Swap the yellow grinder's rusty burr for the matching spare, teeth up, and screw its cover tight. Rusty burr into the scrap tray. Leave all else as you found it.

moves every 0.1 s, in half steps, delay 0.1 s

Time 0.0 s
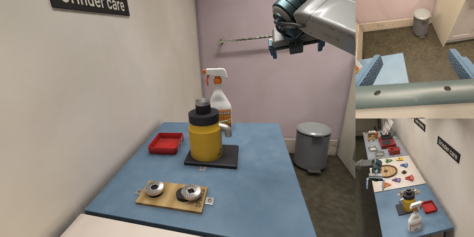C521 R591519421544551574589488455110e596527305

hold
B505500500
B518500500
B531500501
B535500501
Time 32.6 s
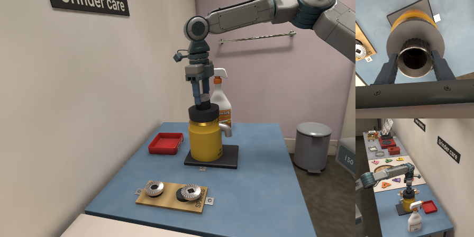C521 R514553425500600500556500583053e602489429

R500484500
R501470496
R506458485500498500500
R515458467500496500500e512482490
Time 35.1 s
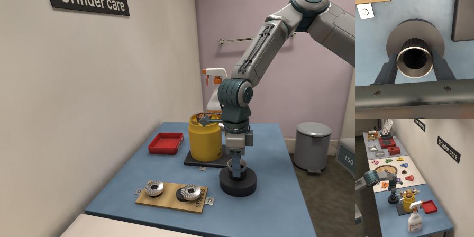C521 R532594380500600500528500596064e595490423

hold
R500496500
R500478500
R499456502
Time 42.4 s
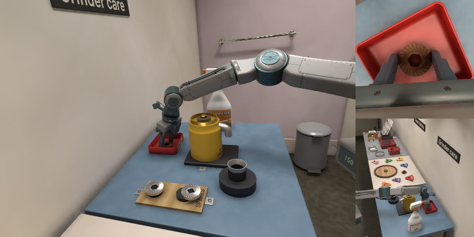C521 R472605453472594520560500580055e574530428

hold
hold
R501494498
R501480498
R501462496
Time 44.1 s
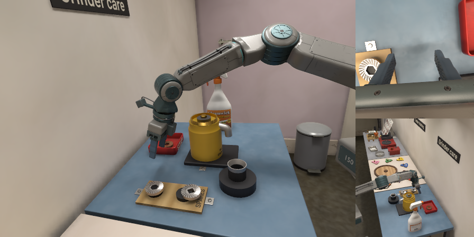C521 R470587403469594510531500595064e572512416

R495520400500484500500
R496528419500486500500
R497530452499490502500
R498524478
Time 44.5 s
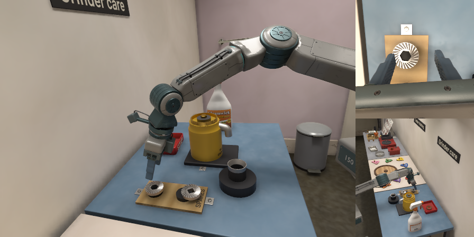C521 R469591381468594506518500598064e568513408

R500512494500498500500
hold
hold
R494520498
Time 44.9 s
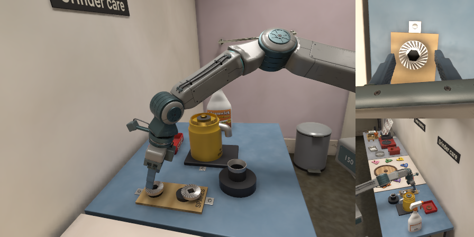C521 R469594379467594505516500599064e567514407

R491538495
R494540493
R498526499
R502514501
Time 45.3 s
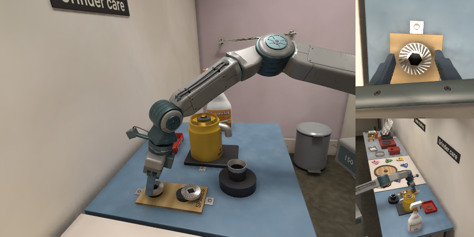C521 R468601378467594505516500599064e565518406

hold
hold
hold
hold
R500500500500500500495
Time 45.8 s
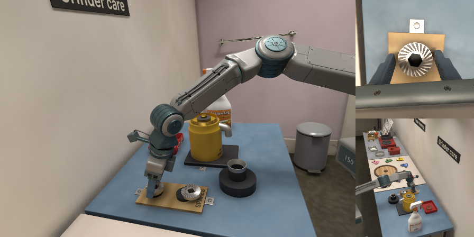C521 R468602378467594505516500599064e565519406

hold
R500500500500500500495
hold
R500500500500500500495
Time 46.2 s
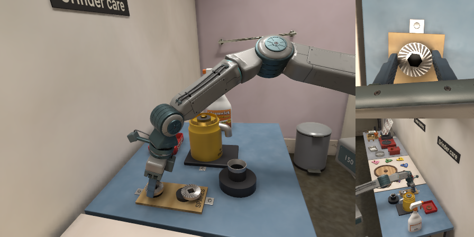C521 R468602378467594505516500599056e565519406

hold
R500496500500500500495
R499484502500500500504
R501466503500502500500
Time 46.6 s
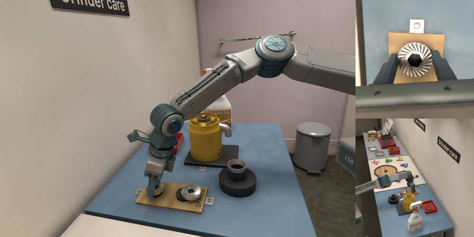C521 R468602378467594505516500599055e565519406

R510444512500506500500e517472511
R523426524500510500500
R540418541498514499500
R553416552498516499500
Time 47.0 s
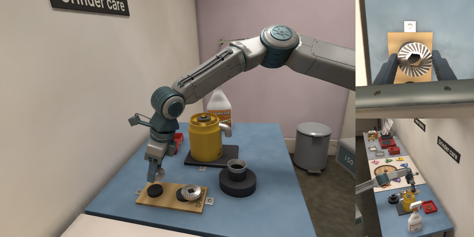C521 R471589382467594507521500598055e568512408

R560424563501518498500
R564430567501520498500
R566436568501520498500e569442532
R569440571501520498500e572446531
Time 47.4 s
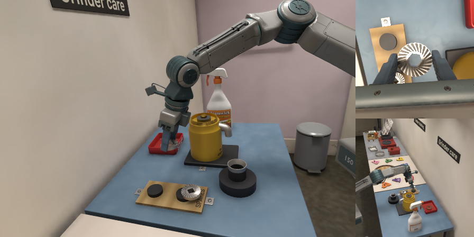C521 R484573395469594511535500594055e581497415

R571446574500520500500
R572450574500520500500
R574456577500518500500
R572464576501518498500
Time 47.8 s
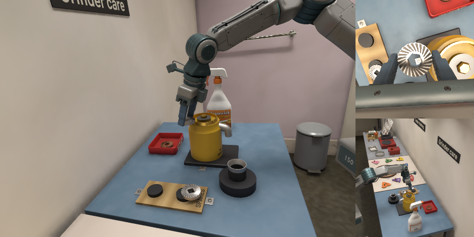C521 R499561411471594515548501588055e598485421

R564482567501514498500
R551498551500510500500
R531514531500506500500
R511522515502504501500
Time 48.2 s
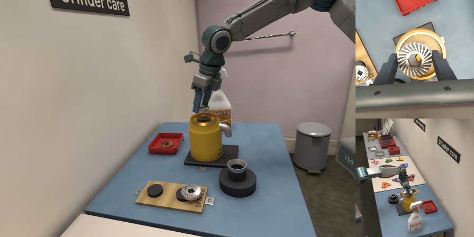C521 R512559425472594518557501582055e611478423

R500518504e497508507
R500506500
R502500501
hold
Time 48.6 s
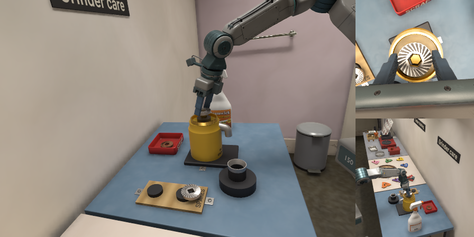C521 R513562426473594519557500582055e612479424

hold
R500502500
R500506500
R500510500
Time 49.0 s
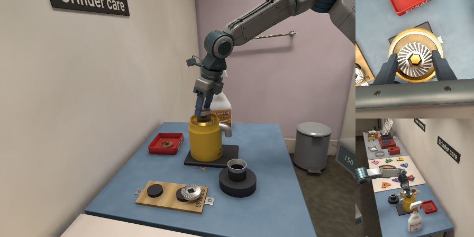C521 R513562426473594519557500582055e612479424

R500510500
R500510500
R501512498
R501512498
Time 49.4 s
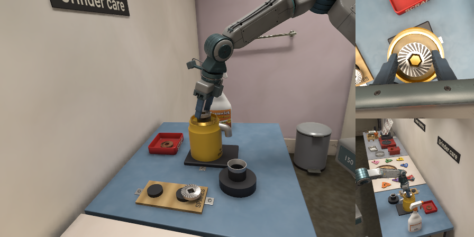C521 R513564426473594519557500582055e611480425

R500512500
hold
R500502500
hold
hold
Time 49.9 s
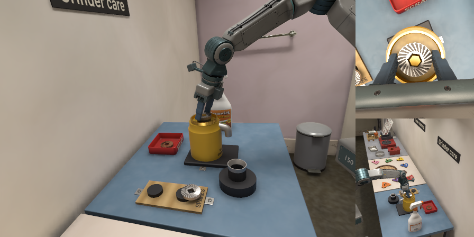C521 R513566426472594519557500582055e611480425

R500502500500500500510
R500502500500500500506
hold
hold
R500490500
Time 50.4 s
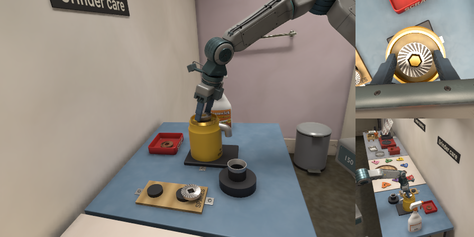C521 R513567426473594519557500582061e611480425

R501474498499498497500
R507464488
R515470465498494493500
R525486439498490489500
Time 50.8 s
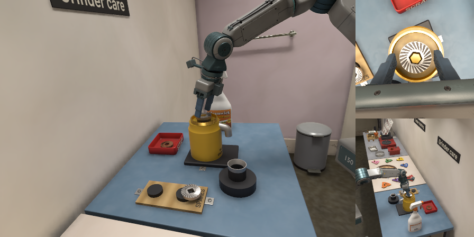C521 R513562425473595518557500582061e612479424

R534510415495486485500
R540526404492484482500
R544538401490482481500e482506497
R541548402490480481500e475516503
